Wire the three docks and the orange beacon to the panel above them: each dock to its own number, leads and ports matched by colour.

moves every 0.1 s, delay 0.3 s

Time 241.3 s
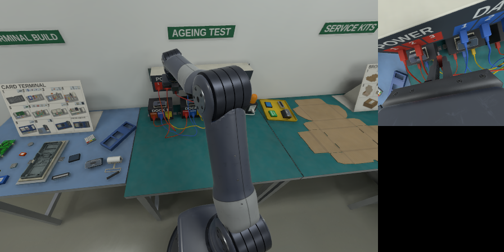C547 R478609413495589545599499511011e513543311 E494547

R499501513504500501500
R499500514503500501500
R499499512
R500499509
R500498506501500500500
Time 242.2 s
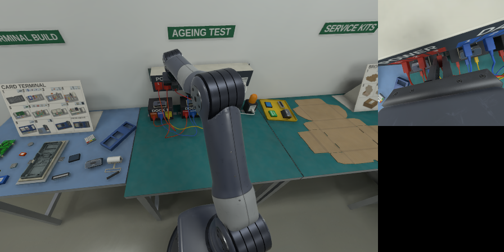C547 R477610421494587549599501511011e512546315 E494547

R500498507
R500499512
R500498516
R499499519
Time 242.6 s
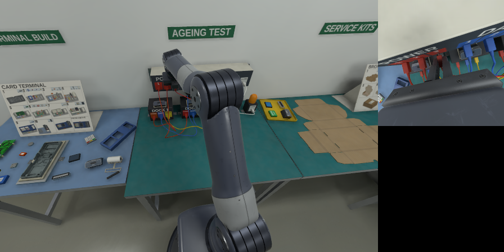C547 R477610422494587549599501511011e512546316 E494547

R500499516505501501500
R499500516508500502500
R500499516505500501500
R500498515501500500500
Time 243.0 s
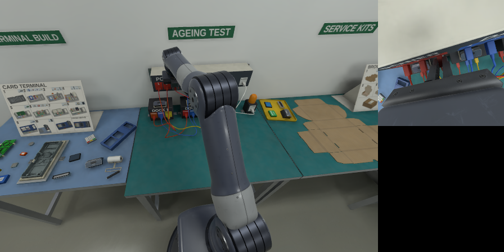C547 R477610424495588547599500510011e511549320 E494547

R500498509
R501499504505500501500
R501499502
R501499503504500501500
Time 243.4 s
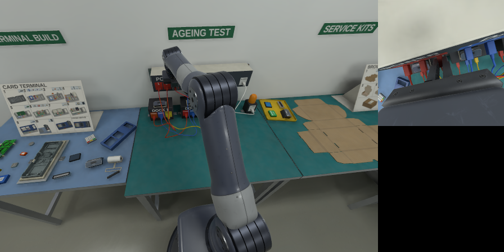C547 R477610424495589545599500511011e511550321 E494547

hold
hold
R501499503502500500510
R501499503502500500505
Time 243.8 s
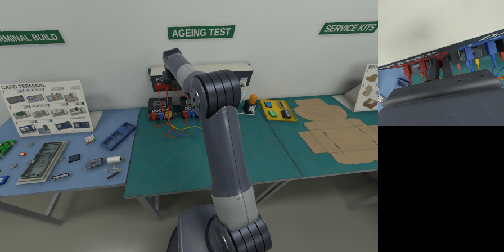C547 R477610423494587548599501511011e512548318 E494547

hold
hold
R502498498501500500514
R502494494
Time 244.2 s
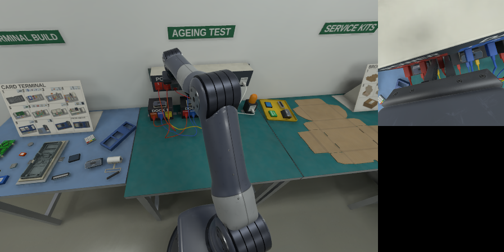C547 R477610424494587549599501511016e512548317 E494547

R502489489
R502482480
R503478472
R504477461
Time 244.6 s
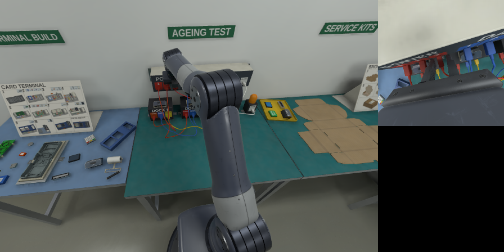C547 R477609422494586550599501511030e512547316 E494547

R505482454
R505486455
R505489460
R504493473
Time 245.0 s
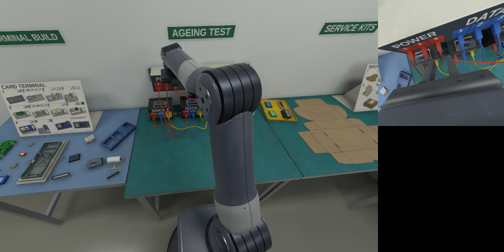C547 R478600409494586551599501511030e515539306 E494547

R503496485
R501498493
R501498496
hold
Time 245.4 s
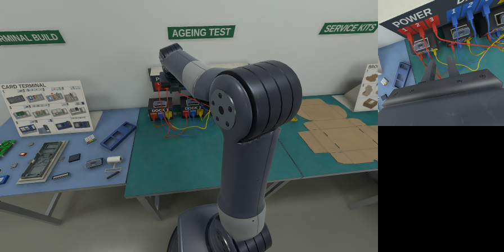C547 R480596395494586551599501511030e519532291 E494547

R501499499
hold
hold
hold
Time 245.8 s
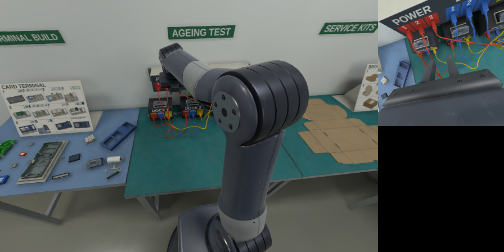C547 R480596393494586550599501511030e520532290 E494547

hold
hold
hold
hold
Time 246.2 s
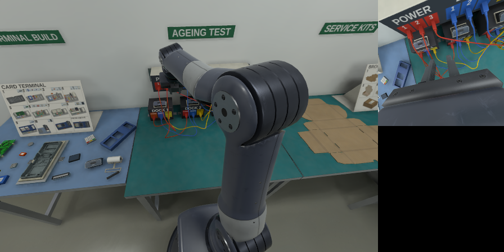C547 R480596393494586550599501511030e520532290 E494547

hold
hold
hold
hold
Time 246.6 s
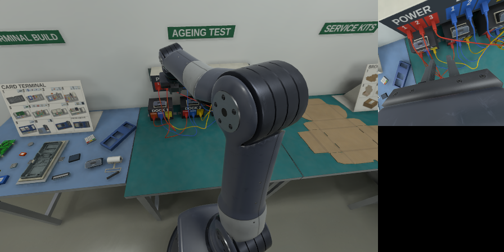C547 R480596393494586550599501511030e520532290 E494547

done
